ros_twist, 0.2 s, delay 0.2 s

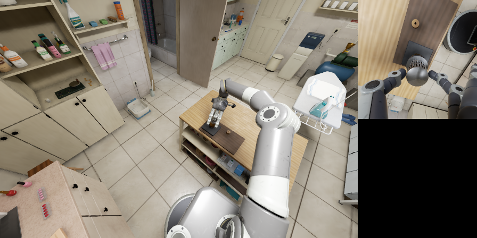R 679 342 200, -1 0 -100, -98 -19 1, 55, tips 0 -40 176, 30 125 157, 0 38 178, -30 124 157. Base. Camera 1 202 942, 49 37 -78, 60 -80 0

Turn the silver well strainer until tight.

twist: {linear: {x: 0.000, y: 0.002, z: 0.001}, angular: {x: 0.00, y: 0.00, z: -0.04}}
gripper: {position: 0.033}
thumb: {thumb_x: 0.000, thumb_y: 0.001, thumb_z: -0.005}
index: {index_x: 0.000, index_y: -0.010, index_z: 0.010}
middle: {middle_x: 0.000, middle_y: -0.018, middle_z: -0.010}
ring: {ring_x: 0.000, ring_y: -0.017, ring_z: 0.012}
cmd_vel: {linear: {x: 0.000, y: 0.000}, angular: {z: 0.00}}
